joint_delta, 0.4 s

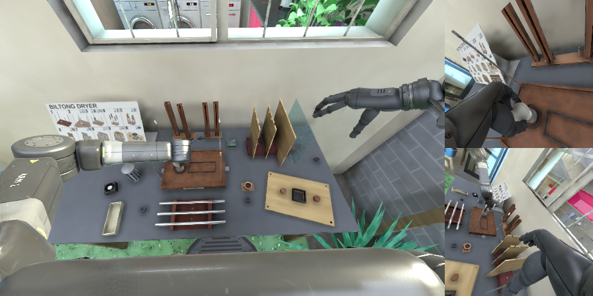R joints 108 91 -102 110 123 -57 -44, 386 -346 374, 12 17 -98, 56 80 21, 96, tips 15 -12 123, 21 106 124, 4 106 125, -13 107 122, -28 104 102. L joints 68 34 -104 101 34 -90 126, 450 186 89, 0 0 -100, -70 -71 0, 22, tips 11 -22 124, 16 -73 126, 6 -45 70, -10 -42 62, -22 -41 56. Torso joints 369. Base. Head -2 54. Camera 66 -5 712, 58 -2 -81, -3 -100 0

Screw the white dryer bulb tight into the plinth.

R500500500501500500501500t500500500r500500500 L500501500501500500500478t494477497i509521495m500500500r500500500l500500500 B500500500 E500500
